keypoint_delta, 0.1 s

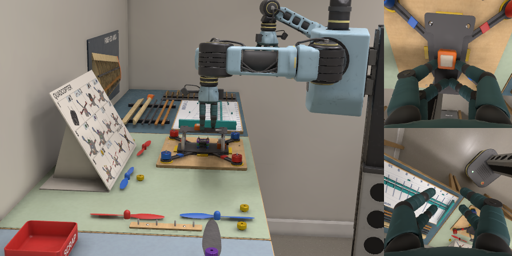R 299 255 1961, 0 100 0, 45 0 -89, 42, tips 19 -29 131, 19 29 131, -19 29 131, -19 -29 131. L 60 412 1595, 0 100 -2, 0 2 100, 24, tips 18 17 129, 19 -23 131, -19 -5 125, -19 7 126. Base. Camera 509, 1 26 97, 100 -2 0

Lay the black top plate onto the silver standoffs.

R500500500t500499501i500500500m500500500r500500500 L499509500501499485501499515t500487495i500524491m500505498r500492496 B500500500
